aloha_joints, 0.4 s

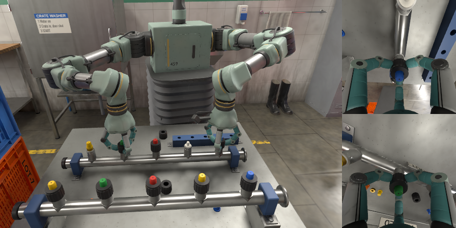R joints 79 54 -79 106 -134 115 115, 480 -304 87, 0 0 -100, 22 97 0, 29, tips 0 -24 132, 19 11 132, -19 11 132. L joints 99 12 -109 84 -105 88 -111, 531 21 88, 0 0 -100, -90 -44 0, 29, tips 0 24 132, 19 -12 132, -20 -10 132. Torso joints 322. Base. Camera 1083 -260 549, -86 17 -49, 21 98 -1
[1.734, 0.207, -1.901, 1.464, -1.830, 1.537, -1.937, 0.21, 0.000, 0.024, 0.132, 0.019, -0.012, 0.132, -0.020, -0.010, 0.132, 1.383, 0.951, -1.371, 1.842, -2.337, 2.012, 2.006, 0.21, 0.000, -0.024, 0.132, 0.019, 0.011, 0.132, -0.019, 0.011, 0.132, 0.322, 0.000, 0.000, 0.000]

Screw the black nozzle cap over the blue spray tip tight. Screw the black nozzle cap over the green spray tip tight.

[1.757, 0.198, -1.939, 1.462, -1.782, 1.499, -2.666, 0.10, 0.000, 0.017, 0.128, 0.010, -0.005, 0.126, -0.009, -0.005, 0.126, 1.293, 0.937, -1.242, 1.837, -2.432, 2.115, 2.674, 0.10, 0.000, -0.017, 0.128, 0.010, 0.006, 0.126, -0.010, 0.004, 0.126, 0.323, 0.000, 0.000, 0.000]
